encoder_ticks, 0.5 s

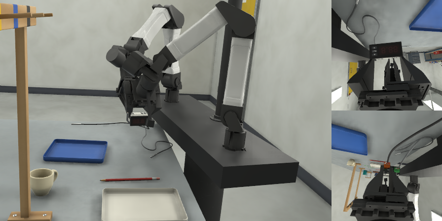R joints 34 6 126 18 54 -46, 318 -39 128, 2 71 -70, -100 1 -2, 15. L joints 30 -1 133 17 49 -47, 302 60 138, 1 -76 -65, 100 2 0, 70. Camera 599 1205 464, -31 -92 -25, -95 30 8
2433,2116,3484,2247,2666,1522,15,2389,2037,3559,2240,2608,1513,70

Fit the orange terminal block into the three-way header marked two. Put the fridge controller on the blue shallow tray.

2445,2116,3484,2247,2667,1537,5,2403,2037,3559,2239,2609,1519,63
